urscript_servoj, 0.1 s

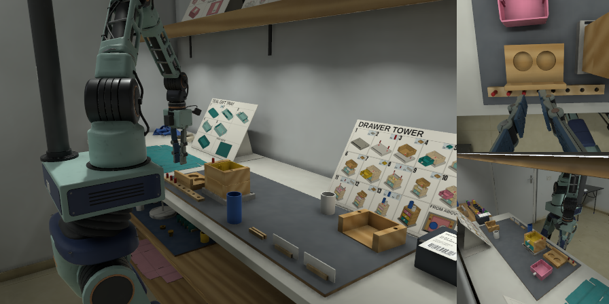R joints -60 36 -16 108 14 38 22, 354 345 119, 0 0 -100, 23 -97 0, 24. Torso joints 404. Base. Camera -213 -849 466, 53 81 -24, 83 -55 -1
servoj([-1.0410, 0.6212, -0.2777, 1.8829, 0.2518, 0.6704, 0.3787])
rq_move(210)
set_torso([0.404])
set_base([0.000, 0.000, 0.0000])

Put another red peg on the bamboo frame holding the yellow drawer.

servoj([-1.1079, 0.6815, -0.3083, 1.8652, 0.3178, 0.6349, 0.5837])
set_base([0.000, 0.000, 0.0001])
